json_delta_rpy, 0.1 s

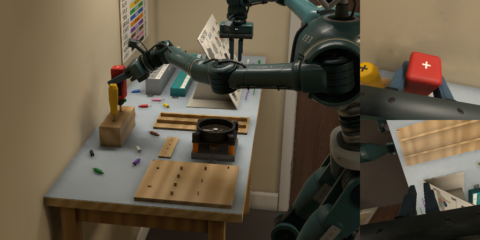R 350 -238 215, 0 -1 -100, 100 0 0, 16. L 738 -60 169, 86 0 -51, 0 -100 1, 42. Base. Camera 181 1768 809, 17 -91 -38, -98 -18 -1

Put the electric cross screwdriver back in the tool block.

{"left": {"position": {"x": 0.3, "y": -0.1, "z": -0.8}, "grip": 0.26}}
